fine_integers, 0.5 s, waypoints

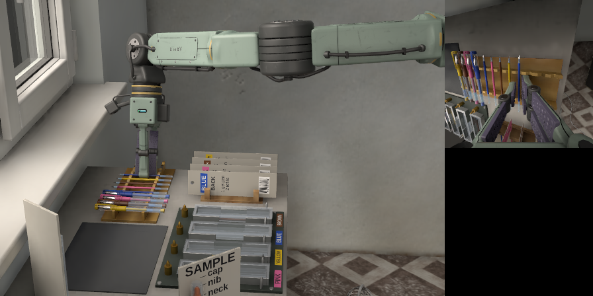R 856 90 28, -7 34 -94, 20 -92 -34, 10. Base. Camera 314 1298 633, 27 -88 -39, -96 -30 0
85550,9029,2802,-27770,-2936,535,998,0,0,0

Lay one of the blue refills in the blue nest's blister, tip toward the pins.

85551,9035,2786,-27779,-2870,527,0,1,2,0
